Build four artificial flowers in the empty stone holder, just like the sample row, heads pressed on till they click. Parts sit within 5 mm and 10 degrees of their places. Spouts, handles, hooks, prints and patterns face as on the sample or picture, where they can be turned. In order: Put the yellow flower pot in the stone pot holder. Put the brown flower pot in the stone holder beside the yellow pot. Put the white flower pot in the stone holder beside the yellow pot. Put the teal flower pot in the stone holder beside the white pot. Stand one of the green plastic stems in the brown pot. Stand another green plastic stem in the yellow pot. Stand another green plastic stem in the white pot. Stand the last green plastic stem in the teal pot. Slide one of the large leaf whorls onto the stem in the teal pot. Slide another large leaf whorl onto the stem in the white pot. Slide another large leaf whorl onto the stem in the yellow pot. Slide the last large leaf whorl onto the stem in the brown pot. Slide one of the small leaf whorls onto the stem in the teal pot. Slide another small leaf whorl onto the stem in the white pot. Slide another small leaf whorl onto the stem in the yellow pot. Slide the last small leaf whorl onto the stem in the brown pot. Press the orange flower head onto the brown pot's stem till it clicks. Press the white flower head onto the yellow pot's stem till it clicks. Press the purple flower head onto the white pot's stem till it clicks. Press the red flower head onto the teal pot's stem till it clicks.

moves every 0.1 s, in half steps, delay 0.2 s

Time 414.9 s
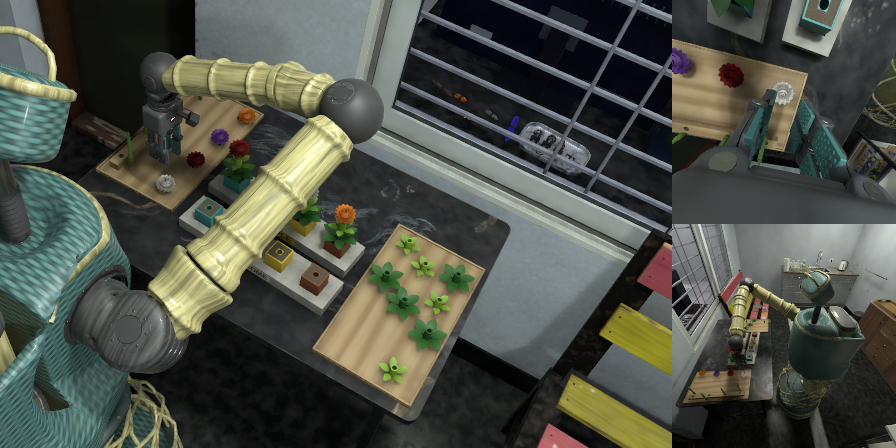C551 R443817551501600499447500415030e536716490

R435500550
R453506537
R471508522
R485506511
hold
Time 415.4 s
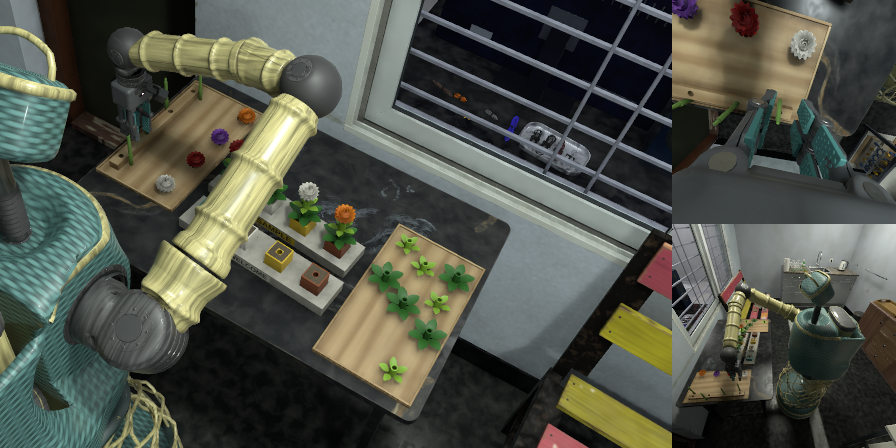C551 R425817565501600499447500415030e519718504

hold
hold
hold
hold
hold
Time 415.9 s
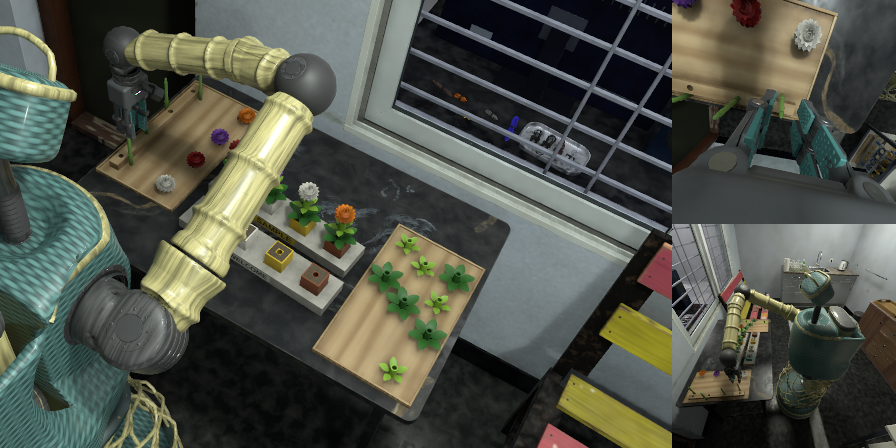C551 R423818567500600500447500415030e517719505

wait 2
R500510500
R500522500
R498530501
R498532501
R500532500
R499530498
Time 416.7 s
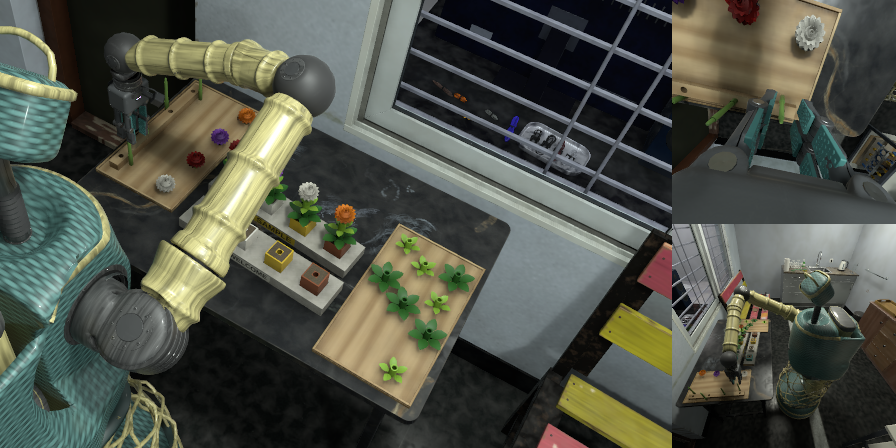C551 R423823567500600500446500416030e517721507

R499528498
R500524500
R500514500
hold
hold
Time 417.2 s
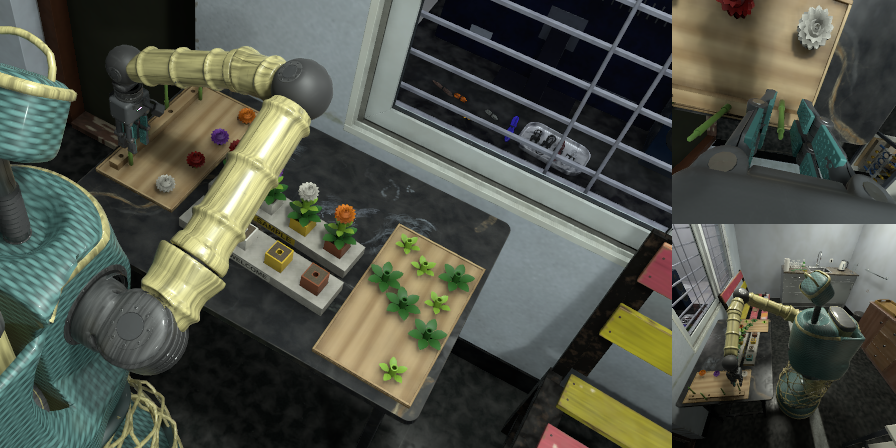C551 R423830567500600500447500415030e516725509

R498498501501500502470
hold
hold
R499500498
hold
hold
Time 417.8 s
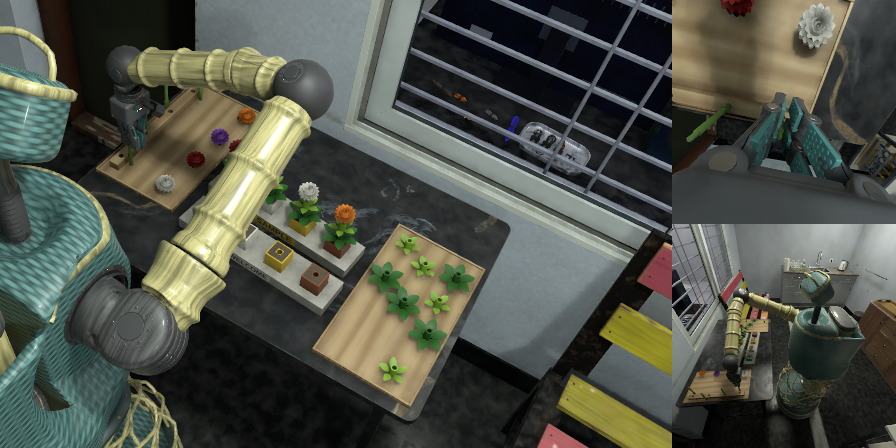C551 R423830567500600500447500415008e516725509

hold
hold
R500484500
R500466500
R500446500
R504438498
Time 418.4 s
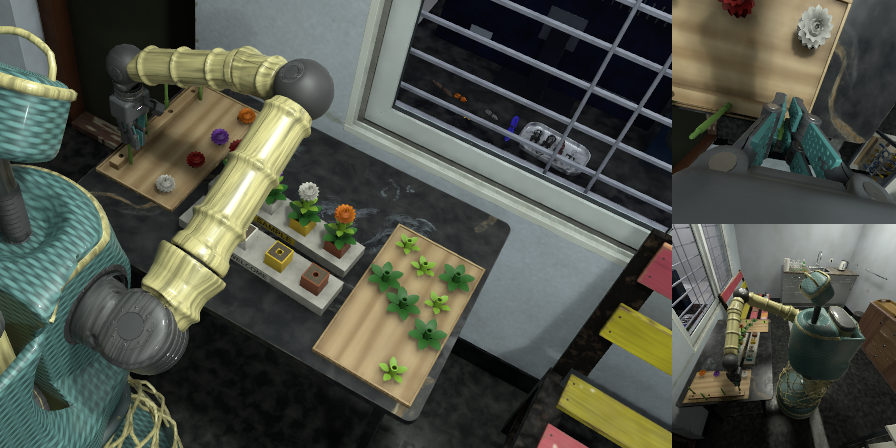C551 R423828567500600500447500415007e517724509

R516446488
R535464475
R559476460
R577484447
R584488444
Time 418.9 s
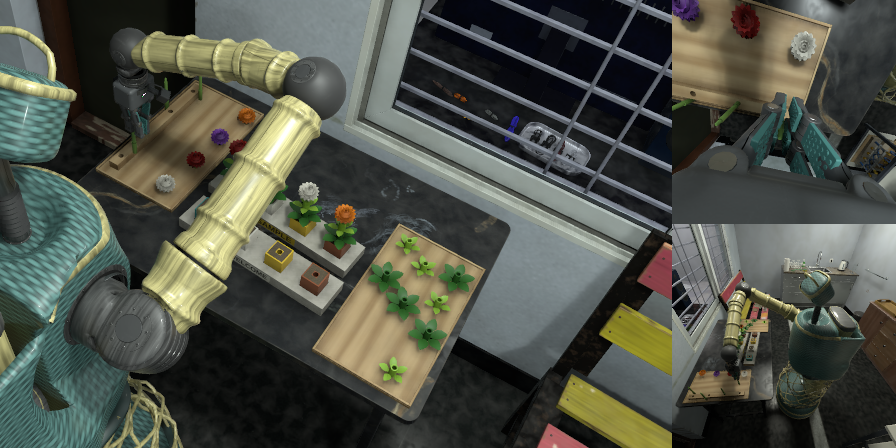C551 R428815563500600501447500415007e521717502

R584492444
R584494444
R585494441
R585494441
R585496441e567508421
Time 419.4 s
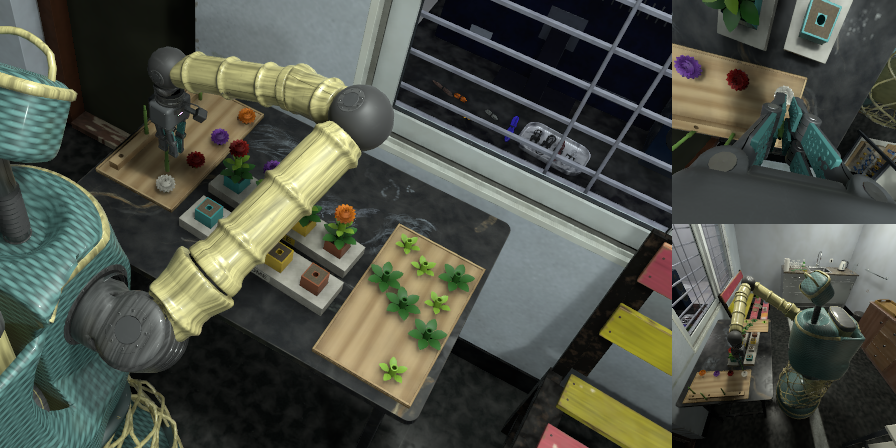C551 R451812547499600501447500415007e542714483

R586496443e563514418
R586496443499500498500
R586494443
R585494441
R583494442
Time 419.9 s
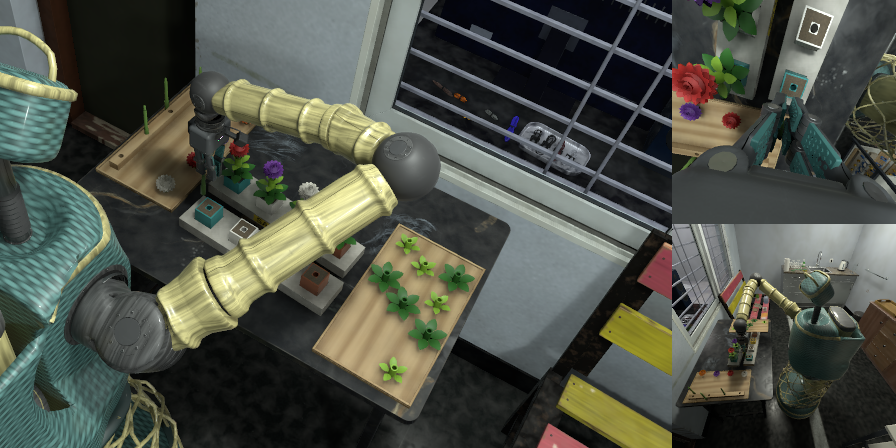C551 R474811530499600501447500415007e560716459

R586496443
R586496443e544532396
R586494443e539536394
R586494443e533536390
R585494441e527542391
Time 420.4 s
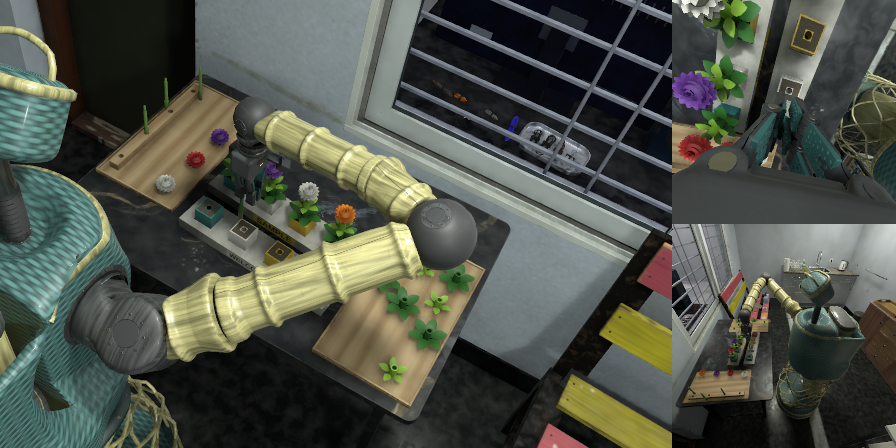C551 R497809514499600501447500415007e575722429

R585494441e523546388
R586496443e518550390
R586498443e512554393
R585498441e506560398
R582500444
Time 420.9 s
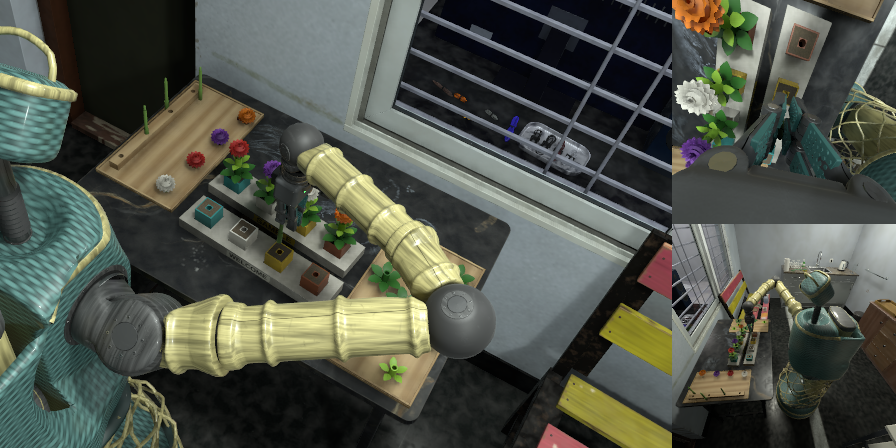C551 R521808497499600501447500415007e582735397

R574504450
R556506463
R536506477
R517504490
hold
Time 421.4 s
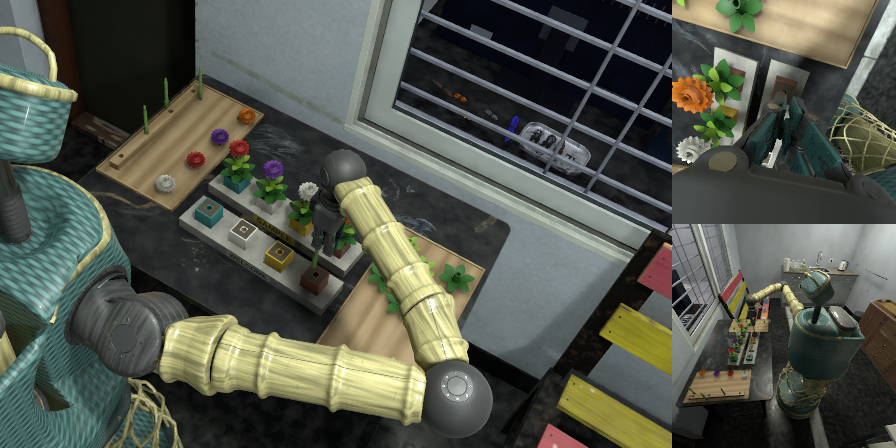C551 R539809484499600501447500415007e582751372

R500500500499500498500
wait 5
R498498501
hold
hold
R498500501
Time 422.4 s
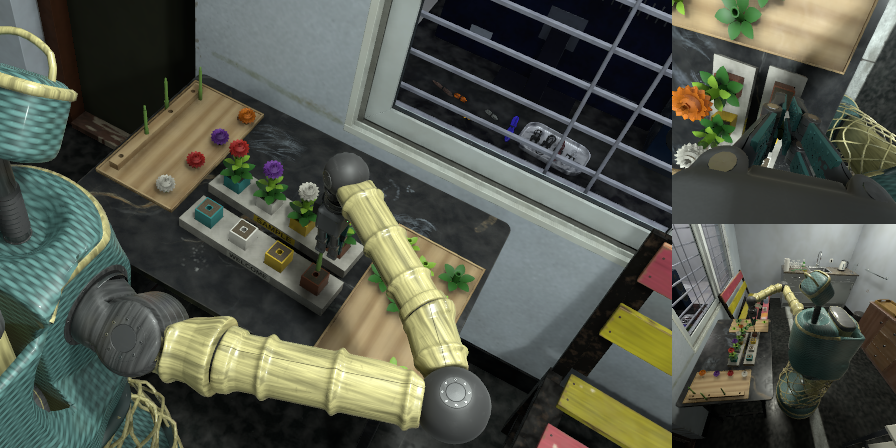C551 R541809483500600500447500415007e582752370

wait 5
R497510503
R497518503
R497520503
R498518501
R498516501
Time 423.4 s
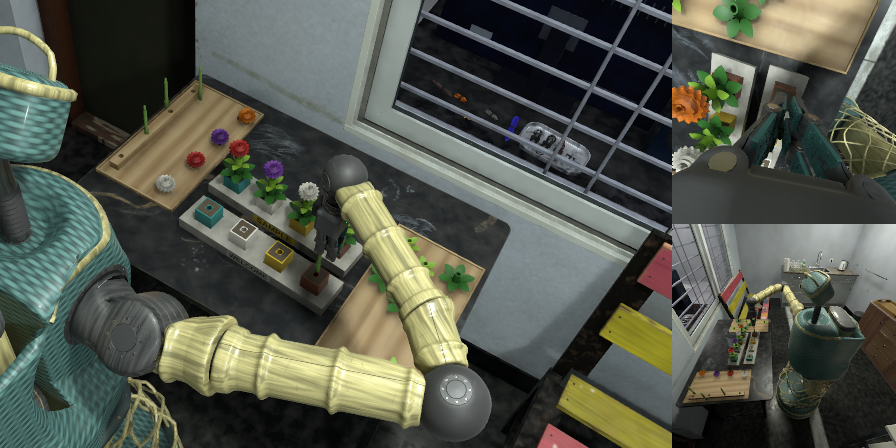C551 R540812484500600500447500415007e582752371

R498518501
R498526501
R500532500
R500534500
R498530501
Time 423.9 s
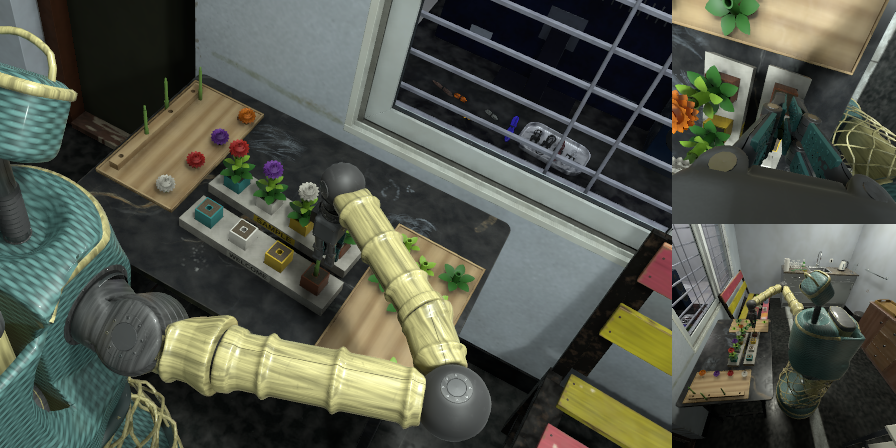C551 R540819484500600500447500415007e583754372

R498524501
R498518501
R500510500
hold
hold
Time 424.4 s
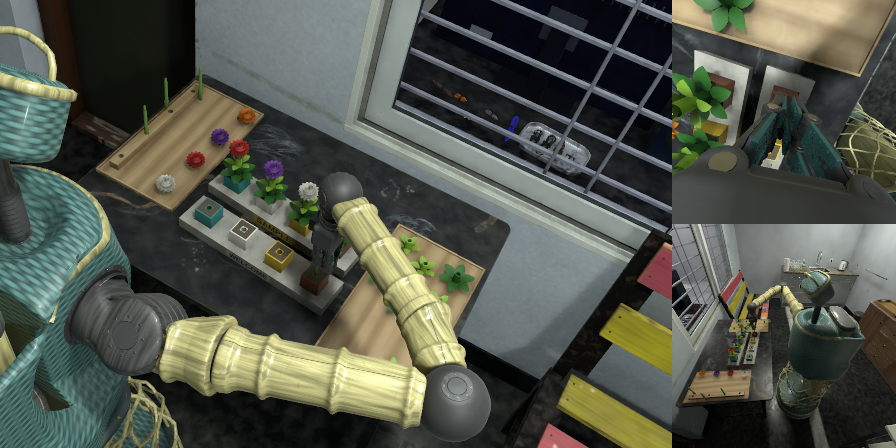C551 R540824484500600500447500415007e583755372

R500506500500500500523
hold
R498504501499500498500
hold
R498498501
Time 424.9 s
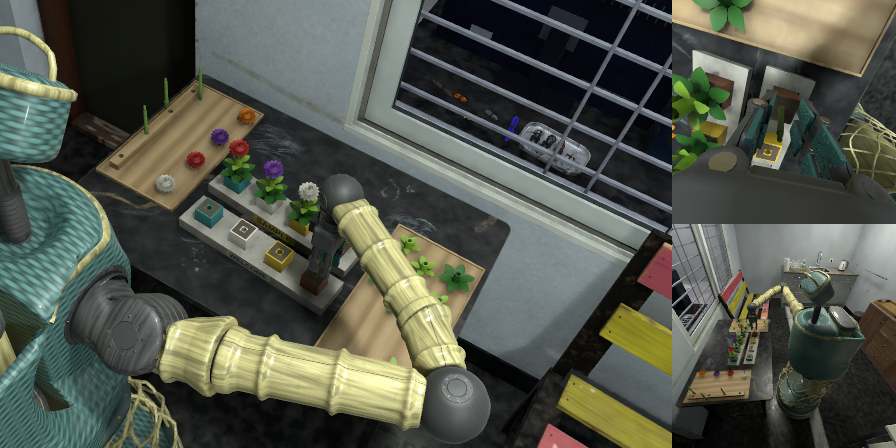C551 R540826484499600500447500415031e583755372

hold
hold
R500484500
R498462501
R498436501
